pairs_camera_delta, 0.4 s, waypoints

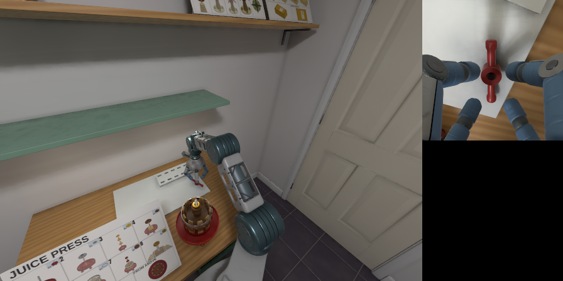R -89 225 942, 0 83 55, 99 -8 12, 47, tips 0 -33 158, 33 0 157, 0 33 157, -33 0 157. Base. Camera 781, 0 -83 -56

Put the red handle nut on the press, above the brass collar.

position x=-2 y=+26 z=+15 rotation rx=+0.2 ry=+0.2 rz=+0.0 grip=+1 thumb thumb_x=+0 thumb_y=+0 thumb_z=+0 index index_x=+0 index_y=+0 index_z=+0 middle middle_x=+0 middle_y=-1 middle_z=+0 ring ring_x=+0 ring_y=+0 ring_z=+0 | base forward=+0 left=+0 turn_left=+0.0
